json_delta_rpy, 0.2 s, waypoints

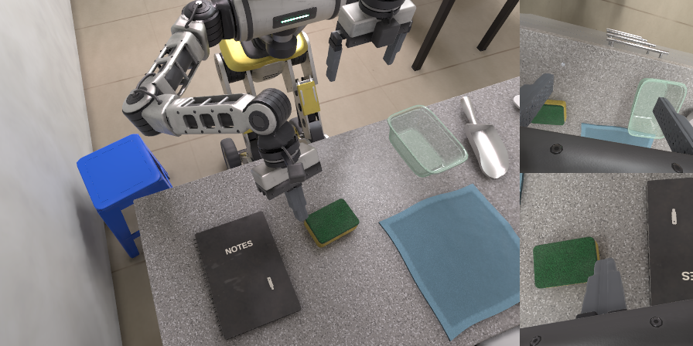R 588 -188 85, 56 10 -82, 20 -98 1, 0. L 403 2 225, 0 0 -100, 0 100 0, 110. Camera 807 -338 691, -47 16 -87, 34 94 -2

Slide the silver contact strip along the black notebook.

{"right": {"position": {"x": 40.3, "y": -30.2, "z": 0.7}, "rotation": {"roll": 0.5, "pitch": -2.1, "yaw": -6.5}}, "left": {"position": {"x": 0.0, "y": 0.1, "z": 0.0}}}
